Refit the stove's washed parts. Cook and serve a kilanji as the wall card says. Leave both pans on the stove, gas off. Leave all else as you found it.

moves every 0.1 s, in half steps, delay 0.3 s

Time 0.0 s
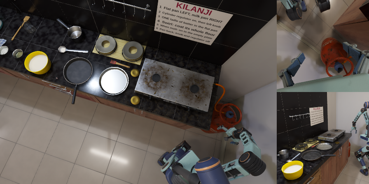C574 R684874267500600500438500578138e645736227

hold
R500496500
R500488500e500488500
R500476500e501476502
R500466500e501464502
R500456500e499458498
R500446500e495454494
R500452500e497456497
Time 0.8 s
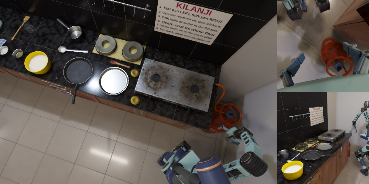C574 R684869267500600500438500578138e645731227

R500456500e499458498
R500462500e501460502
R500460500e501460502
R500458500e500458500
R500458500e500458500
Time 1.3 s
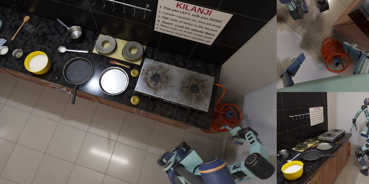C574 R684856267500600500438500578138e644719226

R500458500e500458500
R500460500e501460502
R500460500e501460502
R500460500e500460500
R500462500e501460502
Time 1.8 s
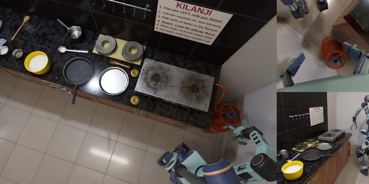C574 R684845267500600500438500578138e644707226

R500460500e501460502
R500460500e501458502
R500462500e503460503
R500470500e506464508
R500482500e505476506
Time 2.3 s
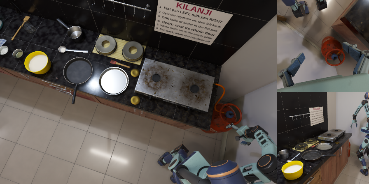C574 R684834267500600500438500578138e644696226

R500492500
hold
hold
hold
hold
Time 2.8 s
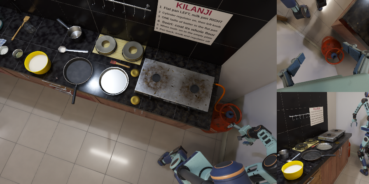C574 R684830267500600500438500578138e645691227

R496478511508488501500
R492450522518476503500
R487422531529464504500
R485406541536454506500
R482392548542446507500
R481386552545444507500
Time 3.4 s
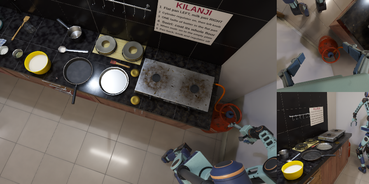C574 R683822270499600509429493570138e642687218

R481384552545444507500
R481384552543444509500
R482382554544442510500
R481382552546442509500
R479382551546442509500
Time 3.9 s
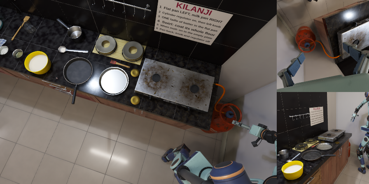C574 R678793283481589541406471519138e635683206

R479384551544444510500
R481390546542446510500
R483400542539452510500
R485420533532462507500
R492446522524472507500
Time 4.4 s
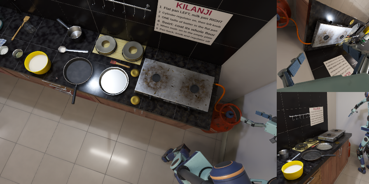C574 R673761297449567554415469457138e645685208

R496472511
R498492504504496502500
hold
hold
hold
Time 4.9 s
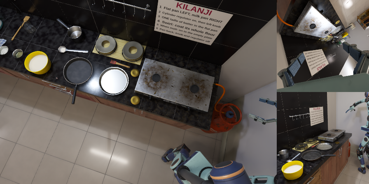C574 R670746303432553551431478431138e653689211

hold
R476512509486504501460
R450526521470506504460
R419538533454508504460
R404546537443512506460
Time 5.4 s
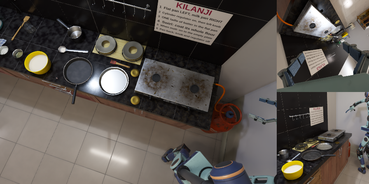C574 R670746303433554551431477432138e652689211

R395550539439514504464
R394552541437516502500
R394550541442518499500
R394550541445520493500
R392550542447522489500
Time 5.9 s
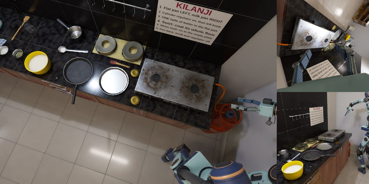C574 R646758313434570527427446458081e647690222

R393550543452526485500
R395550542458528480500
R394550541464530478500
R393550543470534476500
R396550544473538473500
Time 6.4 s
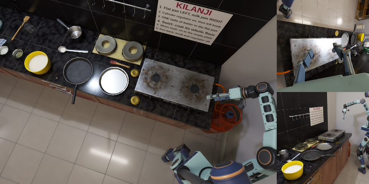C574 R617772325443582502418443503080e639696241

R393550543478540474500
R393550543484542474500
R395550545493544475500
R395550545497546477500
R396550544502548480500
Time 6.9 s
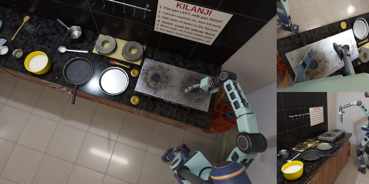C574 R588786337464593493415470544080e620704257

R395552545506550482500
R397550545509550482500
R402548544510548484500
R420538538510538487500
R443526526508528491500
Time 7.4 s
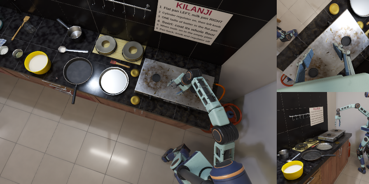C574 R559799349483598504438486577080e596717265

R473514514505516496500
hold
hold
hold
hold
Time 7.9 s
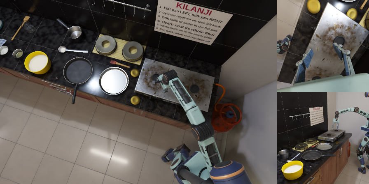C574 R543807356495599512459486590080e583728267

R500500500 B499501500
B497503499
B495506498
B493508496
B491510496
